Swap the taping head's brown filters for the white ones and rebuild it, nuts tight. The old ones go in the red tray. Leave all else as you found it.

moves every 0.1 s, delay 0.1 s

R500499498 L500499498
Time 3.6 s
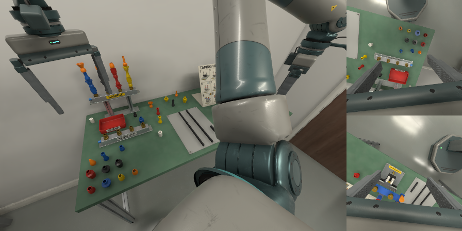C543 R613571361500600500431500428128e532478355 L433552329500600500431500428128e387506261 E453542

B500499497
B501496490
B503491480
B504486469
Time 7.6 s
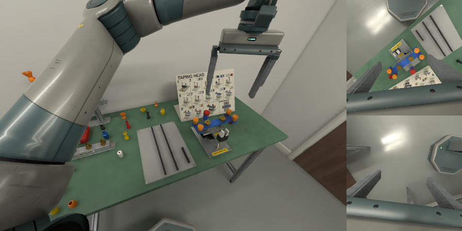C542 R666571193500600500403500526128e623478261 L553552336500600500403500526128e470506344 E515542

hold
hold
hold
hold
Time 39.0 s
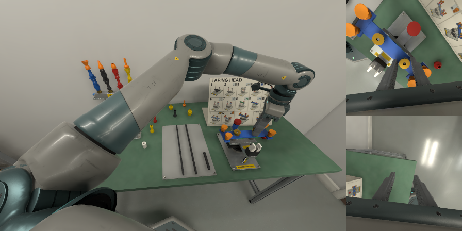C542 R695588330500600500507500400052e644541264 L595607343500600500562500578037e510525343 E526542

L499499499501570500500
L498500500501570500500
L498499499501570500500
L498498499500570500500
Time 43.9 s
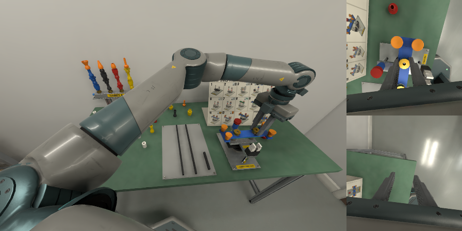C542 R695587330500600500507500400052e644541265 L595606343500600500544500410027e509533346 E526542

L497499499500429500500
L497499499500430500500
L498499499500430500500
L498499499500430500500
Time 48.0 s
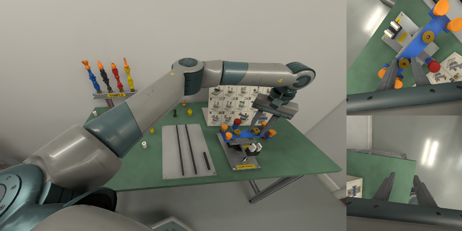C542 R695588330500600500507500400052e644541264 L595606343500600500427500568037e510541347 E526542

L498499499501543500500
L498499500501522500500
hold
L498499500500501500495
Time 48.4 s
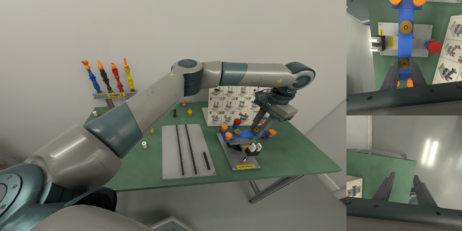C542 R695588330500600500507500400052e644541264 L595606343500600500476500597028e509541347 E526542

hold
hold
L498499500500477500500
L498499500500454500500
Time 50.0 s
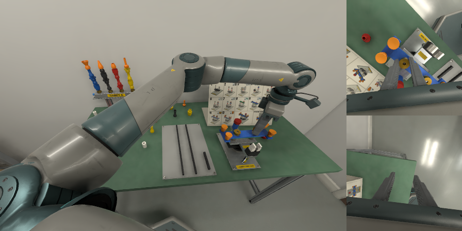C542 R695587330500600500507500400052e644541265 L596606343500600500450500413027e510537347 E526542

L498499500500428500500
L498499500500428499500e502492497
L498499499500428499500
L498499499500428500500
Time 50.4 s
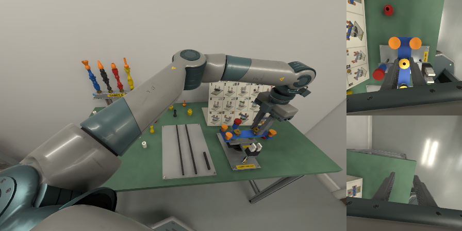C542 R695587330500600500507500400052e644541265 L596606343500600500534500406027e510534346 E526542

L498499499500428500500
L498499499500429500500
L498499499500429500500
L498498499500429500500
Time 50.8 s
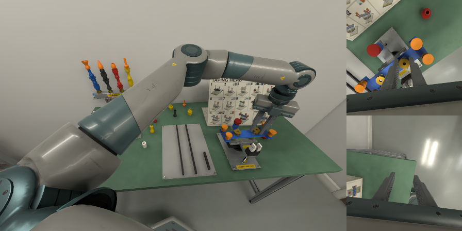C542 R695587330500600500507500400052e644541265 L595606343500600500594500465027e510531345 E526542

L498498499500428500500
L498498499500428500500
L498498499500428500500
L498498499500428500500
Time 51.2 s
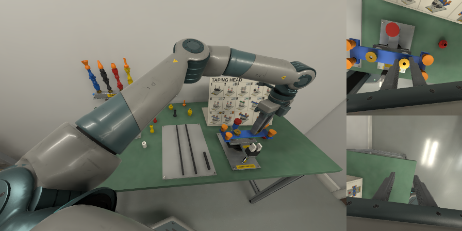C542 R695587330500600500507500400052e644541264 L595606343500600500587500549027e510527344 E526542

L498498499500439500500
L498496499500462500500
hold
L498497500
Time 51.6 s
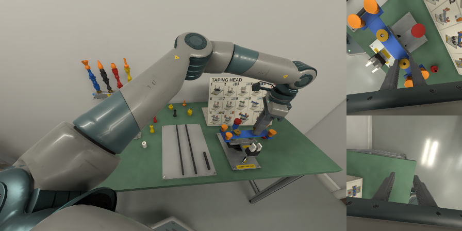C542 R695587330500600500507500400052e644541264 L595605343500600500540500592027e510524343 E526542

L499498500
hold
hold
hold
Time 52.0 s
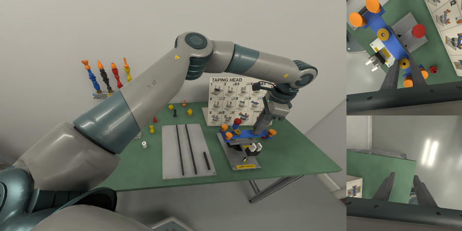C542 R695587330500600500507500400052e644541264 L595605343500600500539500592027e511524342 E526542

L498489499
L497479500
L494469502500504500500
L489467505500512500500
L477475512500529500500
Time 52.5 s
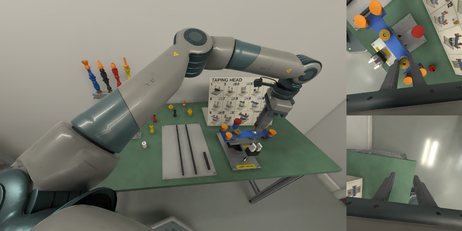C542 R695587330500600500507500400052e644541264 L595600343500600500540500592027e510521342 E526542

L465485520500545500500
L455494527500558500500
L450498529499564500500
L449499529500567500500
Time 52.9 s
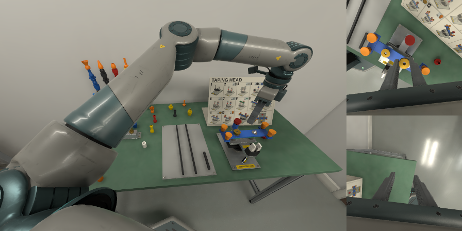C542 R695587330500600500507500400052e644541265 L585593349500600501577500564027e499519349 E526542

L449499529500567500500
L450499528500567500500
L450499529500565501500e456512519
L451499529500565501500e458511516
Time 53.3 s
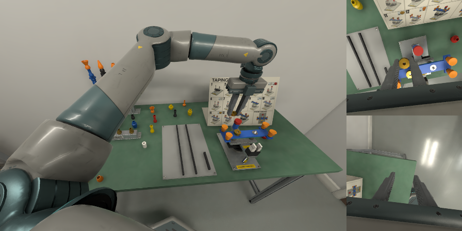C542 R695587329500600500507500400052e644541264 L568593360501600500599499489027e482522358 E526542

L451499528500564501500
L452499528500564500500e458519514
L453499527500563500500
L453505527500562500500
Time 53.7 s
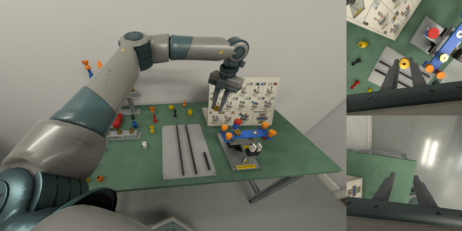C542 R696588329500600500507500400052e644541264 L552593370500600500563500422027e466526364 E526542

L454513527500560500500
L461529522500551500500
L472544516500536500500
L485556508500521500500
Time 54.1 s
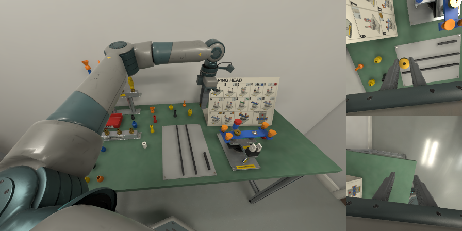C542 R696588329500600500507500400052e644541264 L537598380501600500496500400027e452534367 E526542

L493561503
L498563500501503500500
L499563499
L499558499
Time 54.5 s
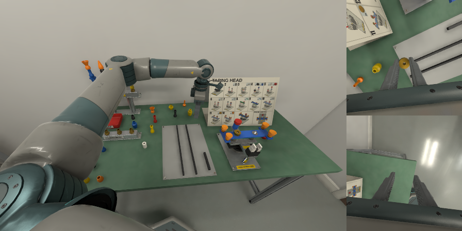C542 R696588329500600500507500400052e644541264 L533619382500600500478500402027e449546369 E526542

L499549499
L499535499
L499523499
L499513499500500500500
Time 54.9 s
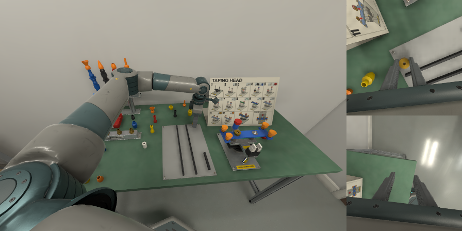C542 R696588329500600500507500400052e644541264 L533637382500600500478500402027e449556369 E526542

hold
hold
hold
L499499499500500500513
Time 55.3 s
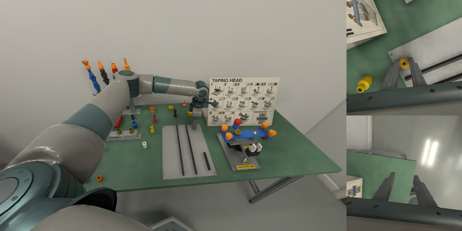C542 R696588329500600500507500400052e644541264 L533641382500600500478500402027e450558369 E526542

hold
hold
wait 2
L499493500500501500500
L499484500500503500500
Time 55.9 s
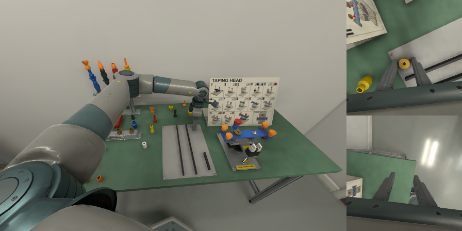C542 R696588329500600500507500400052e644541264 L533641382500600500478500402040e450558369 E526542

L499468499500512499500
L498453499500524499500
L498441499500534500500
L498435499500539500500
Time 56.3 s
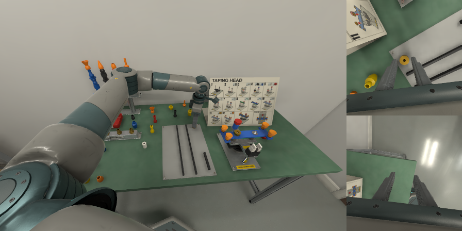C542 R696588329500600500507500400052e644541264 L533632382500600500466500406040e449554369 E526542

L499434499500542500500
L500434498500543500500
L506439493500547501500
L514446484500552501500
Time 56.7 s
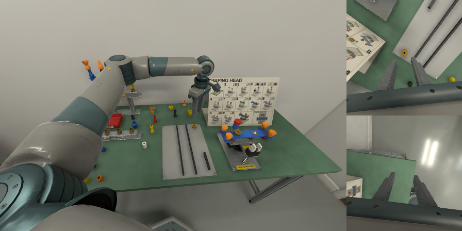C542 R696588329500600500507500400052e644541264 L533609382501600500425501434040e448542368 E526542

L526462472500557501500
L535477463500559500500
L542490456500559500500
L544497454500558500500e547499493
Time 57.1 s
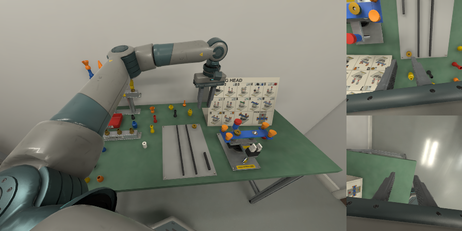C542 R696588329500600500507500400052e644541264 L541594374500600500400500493040e456536367 E526542

L545499453500558500500
L545499453500558500500
L545499453500557500500
L544500453500556499500
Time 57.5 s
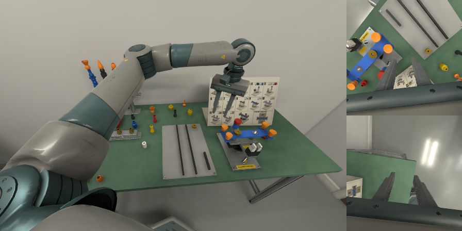C542 R696587329500600500507500400052e644541264 L557593358500600500420500560040e472535364 E526542

L538504460500553499500
L529510468500550499500
L517520480500543500500
L507529490500536499500
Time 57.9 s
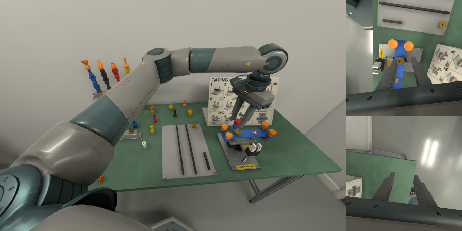C542 R695587330500600500507500400052e644541265 L571594344500600500473500596040e487537360 E526542

L501531497500525499500
L499527500
L499518500500505500500
hold
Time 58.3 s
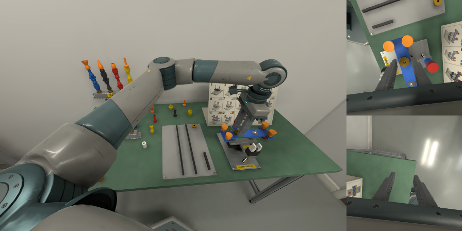C542 R695587330500600500507500400052e644541264 L573605341500600500508500600040e490544359 E526542

hold
hold
hold
hold
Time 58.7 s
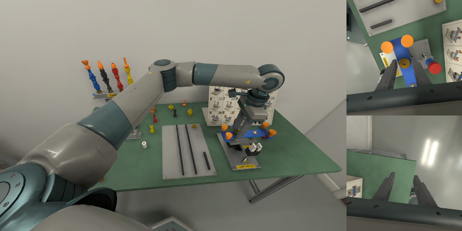C542 R695587329500600500507500400052e644541264 L573607341500600500509500600040e490545359 E526542

hold
L498499499500500500460
hold
hold
hold
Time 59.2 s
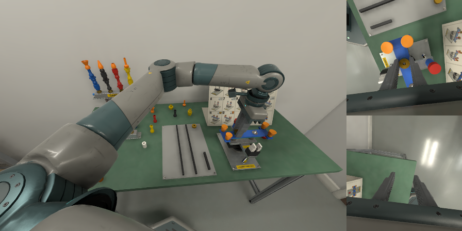C542 R695587329500600500507500400052e644541264 L573607341500600500509500600029e490545359 E526542

L498499499500494500500
L498499499500474500500
L498499499500452500500
L498499499500436500500
L498499499500431500500
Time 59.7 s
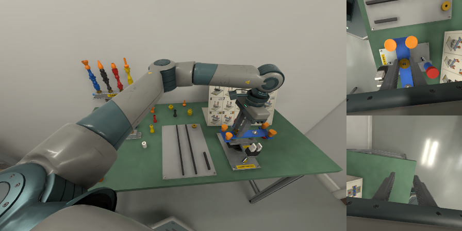C542 R695587329500600500507500400052e644541264 L573607341500600500483500599029e490545359 E526542

L498499500500429500500e502495499
L498499500500429500500
L498499500500429500500
L498499500500430500500
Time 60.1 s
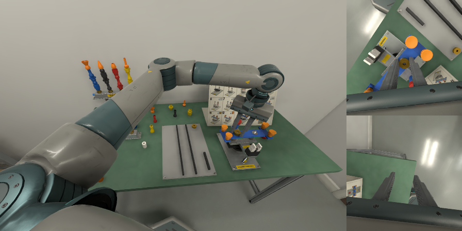C542 R695588329500600500507500400052e644541264 L573607341500600500415500553029e489543359 E526542

L498499500500430500500
L498499500500430500500
L498499500500430500500
L498499500500430500500
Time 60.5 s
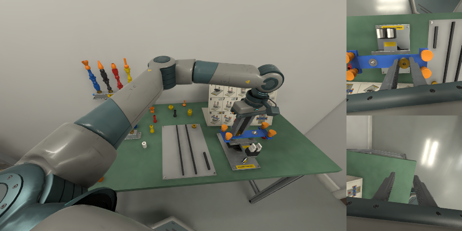C542 R695588330500600500507500400052e644541264 L573607341500600500404500471029e489542359 E526542

L498499500500429500500
L498499500500429500500
L497499500500429500500e500493499
L497499499500430500500
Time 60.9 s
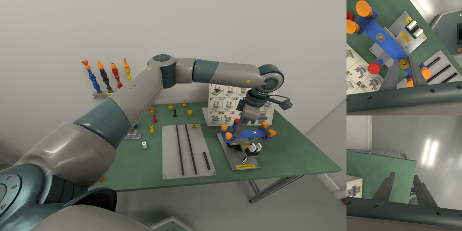C542 R695588330500600500507500400052e644541264 L573607341500600500459500409029e489541359 E526542

L497499499500430500500
L497499499500430500500
L497499499500430500500
L497499499500430500500
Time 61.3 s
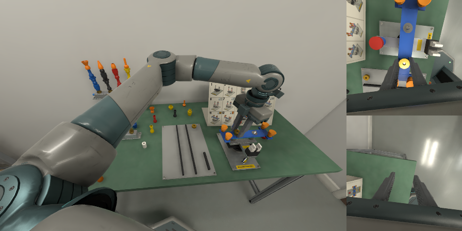C542 R695588330500600500507500400052e644541264 L573607341500600500541500409029e489538359 E526542

L497499499499429500500
L497499499499429500500
L498499499500430500500
L498499499500430500500
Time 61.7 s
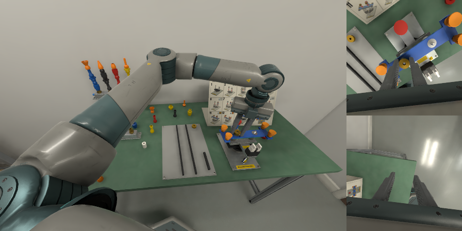C542 R695588329500600500507500400052e644541264 L573607341500600500596500471029e489536358 E526542

L498499499500430500500e502490497
L498499499500429500500
L498499499500431500500
L498499499500449500500
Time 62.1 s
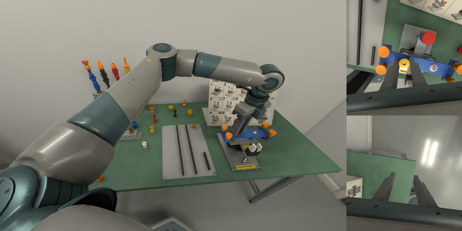C542 R695588329500600500507500400052e644541264 L573607341500600500585500553029e489532358 E526542

L498499499500472500510
L498499499500490500509
hold
hold
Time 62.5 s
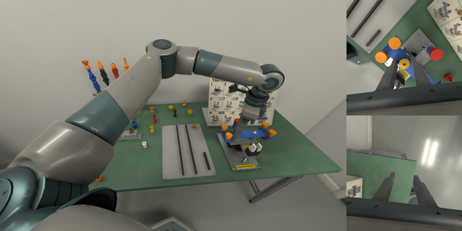C542 R695588330500600500507500400052e644541264 L573607341500600500553500585038e489530357 E526542

L499499500500502500500
L499499500500520500500
L499499499500542500500
L498499499500561499500
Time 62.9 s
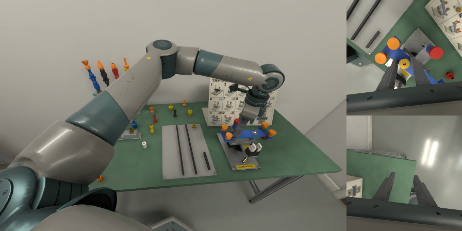C542 R695588330500600500507500400052e644541264 L573607341500600500563500578038e490530357 E526542

L498499499500568499500
L498499500500570499500
L499499499501570500500
L499499500501570500500
